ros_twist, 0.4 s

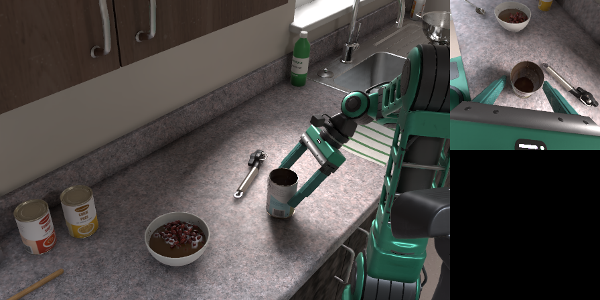R 583 -150 74, 33 52 -79, 85 -53 0, 101. Camera 80 663 853, 54 -62 -57, -74 -67 2

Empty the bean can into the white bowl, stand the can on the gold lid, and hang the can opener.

twist: {linear: {x: 0.016, y: -0.114, z: 0.128}, angular: {x: -0.09, y: 0.02, z: 0.41}}
gripper: {position: 0.096}
